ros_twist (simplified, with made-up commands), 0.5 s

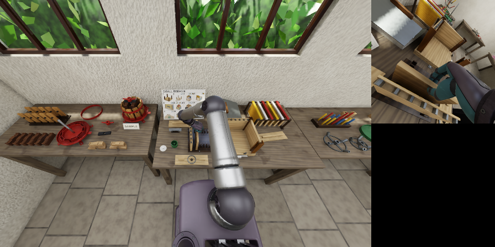R 603 57 915, 0 0 -100, 0 -100 0, 11, tips 15 34 125, 23 60 125, 6 59 126, -10 40 64, -21 39 57. Base. Head 0 52. Camera 19 155 1760, 61 0 -79, 0 -100 0

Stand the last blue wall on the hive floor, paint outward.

twist: {linear: {x: 0.003, y: -0.010, z: 0.183}, angular: {x: 0.00, y: -0.04, z: 0.16}}
gripper: {position: 0.000}
thumb: {thumb_x: 0.000, thumb_y: 0.000, thumb_z: 0.000}
index: {index_x: -0.001, index_y: -0.003, index_z: -0.001}
middle: {middle_x: 0.000, middle_y: -0.003, middle_z: -0.001}
ring: {ring_x: 0.000, ring_y: 0.000, ring_z: -0.009}
little: {little_x: -0.001, little_y: 0.001, little_z: -0.006}
cmd_vel: {linear: {x: 0.000, y: 0.000}, angular: {z: 0.000}}
head: {pan: 0.00, tilt: 0.00}
